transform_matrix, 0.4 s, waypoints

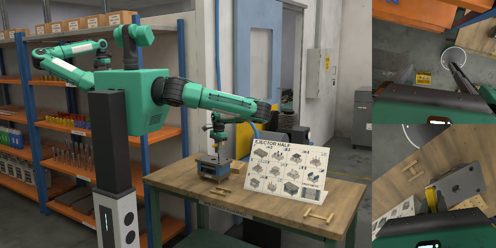R 484 -227 210, -4 3 -100, 39 92 1, 15. L 301 504 643, 0 0 -100, 0 -100 0, 110. Base. Camera -1069 -1122 773, 79 57 -22, 58 -82 -4
right matrix: -0.921 0.389 -0.036 0.484 0.388 0.921 0.030 -0.227 0.045 0.014 -0.999 0.210; gripper: 0.015
left matrix: 1.000 0.000 -0.002 0.301 0.000 -1.000 -0.001 0.504 -0.002 0.001 -1.000 0.643; gripper: 0.110
base: 0.000 0.000 0.000

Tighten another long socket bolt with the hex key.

right matrix: -0.921 0.389 -0.032 0.485 0.388 0.921 0.033 -0.227 0.043 0.017 -0.999 0.201; gripper: 0.000
left matrix: 1.000 0.000 0.000 0.301 0.000 -1.000 -0.001 0.504 0.000 0.001 -1.000 0.642
base: 0.000 0.001 -0.001
